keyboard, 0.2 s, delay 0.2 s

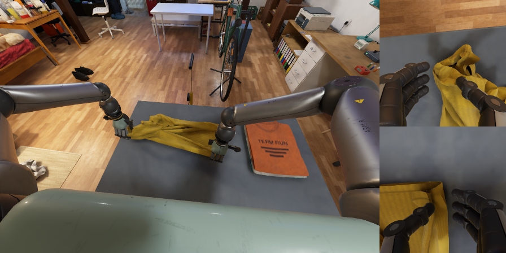R 149 683 288, 0 100 -1, -26 -1 -97, 27, tips 0 -22 144, 23 23 146, 0 23 146, -23 23 146. L -374 669 426, 0 100 0, 27 0 96, 44, tips 0 32 145, 23 -30 147, 0 -30 147, -23 -31 147. Base. Head 5 55. Camera 734, 0 82 57, 100 0 0

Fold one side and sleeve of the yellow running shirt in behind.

R> f14 z4 L> d3 f16 s1
